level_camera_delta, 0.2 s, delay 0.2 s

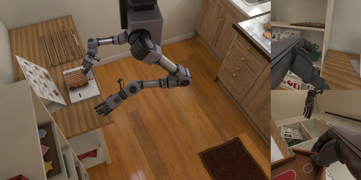R -387 1287 1091, -47 43 -77, 39 -68 -62, 2, tips 15 38 124, 21 56 125, 5 55 125, -12 43 56, -28 40 50. L -212 1181 745, -67 72 18, 50 25 83, 96, tips 15 12 123, 26 -105 124, 5 -106 125, -16 -106 122, -40 -102 103. Base. Camera 1425, -1 81 58, 100 1 0

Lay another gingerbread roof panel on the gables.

R500500500500500500509t500494500i500507500m500507500r500500500l500499501 L500500500 B500500500
